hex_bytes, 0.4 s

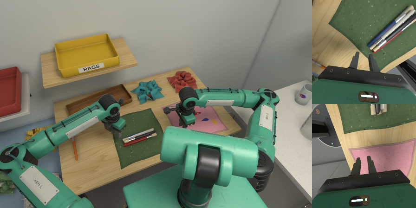R 138 835 603, -1 100 0, -38 -1 92, 21. L -189 847 567, 0 100 0, 85 0 -53, 30. Base. Camera 921, 0 74 67, 100 -1 0

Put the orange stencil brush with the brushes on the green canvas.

805801800800800800D005E75D47F98088064AABAA800800800
